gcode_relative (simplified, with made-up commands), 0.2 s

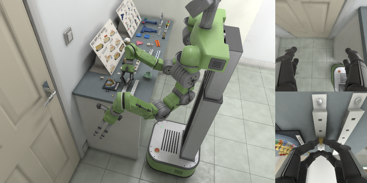R 468 -14 41, 0 50 -87, -100 0 0, 7, tips 18 -12 146, 18 12 146, -18 4 146, -18 -6 146. L 443 459 180, 46 0 -89, 0 -100 0, 126, tips 18 74 147, 18 -74 147, -18 -74 147, -18 74 147. Base. Camera 134 1037 1085, 16 -68 -71, -97 -26 3

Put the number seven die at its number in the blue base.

T1 G91 G1 X-0.3 Y0.7 Z10.5 A0.0 B0.0 C0.0 S0.0
T1 M100 (index) 0.0 -1.8 -0.5
T1 M100 (middle) 0.0 -2.4 -1.0
T1 M100 (ring) 0.0 2.1 -1.3
